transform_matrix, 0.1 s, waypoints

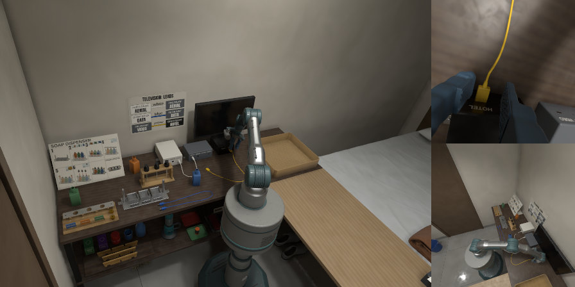R 625 -312 92, 1 21 -98, 13 97 21, 40. Base. Camera -752 920 1454, 64 -50 -59, -55 -83 10
matrix: -0.991 0.130 0.013 0.625 0.130 0.969 0.211 -0.312 0.015 0.211 -0.977 0.092; gripper: 0.040
base: 0.000 0.000 0.000

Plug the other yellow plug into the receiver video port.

matrix: -0.999 0.048 -0.007 0.606 0.046 0.981 0.191 -0.238 0.016 0.190 -0.982 0.090
base: 0.000 -0.001 0.000
